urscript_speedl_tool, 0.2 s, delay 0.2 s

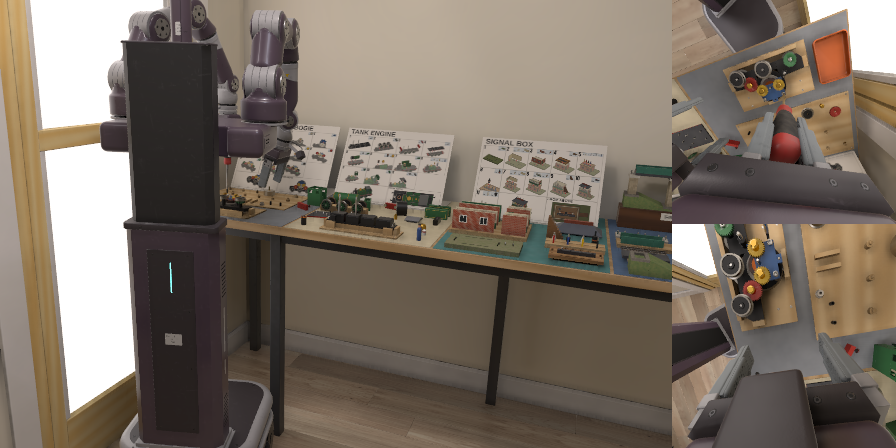R -213 394 2014, -28 95 11, 38 0 92, 94. L -368 302 2086, -1 100 -1, -63 0 78, 30. Base. Camera 507, 1 26 97, 100 -3 0

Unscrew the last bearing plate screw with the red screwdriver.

speedl(in_tool([0.000, 0.000, 0.000, 0.00, 0.00, 0.00]), a=5) # right
rq_move(0) # right
speedl(in_tool([-0.004, -0.003, 0.001, -0.01, 0.00, 2.17]), a=5) # left
rq_move(199) # left
set_base([0.000, 0.000, 0.00])
